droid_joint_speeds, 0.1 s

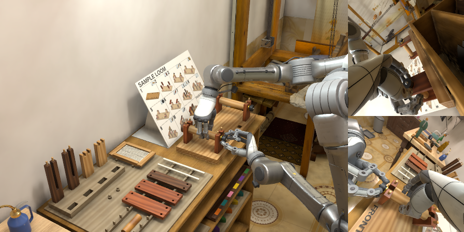R joints 67 -1 -58 69 78 -74 -41, 553 238 846, 3 -9 -100, -39 92 -9, 26, tips 15 26 134, 26 69 135, 7 69 135, -11 46 60. L joints -28 2 -22 118 -19 5 -69, 482 203 839, 92 40 0, -39 90 -19, 26, tips 15 -29 134, 26 -71 135, 7 -71 136, -11 -44 71. Torso joints 708. Base. Camera -424 1069 1678, 71 -49 -51, -58 -81 -2

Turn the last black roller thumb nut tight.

[0.00, 0.00, 0.00, 0.00, 0.00, 0.00, 0.00, 0.89, 0.000, 0.000, 0.000, 0.000, 0.000, 0.000, 0.000, 0.000, 0.000, 0.000, 0.000, 0.000, 0.00, 0.00, 0.00, 0.00, 0.00, 0.00, 0.00, 0.91, 0.000, 0.000, 0.000, 0.000, 0.010, 0.000, -0.003, -0.041, 0.001, 0.000, 0.000, 0.000, 0.000, 0.000, 0.000, 0.00]
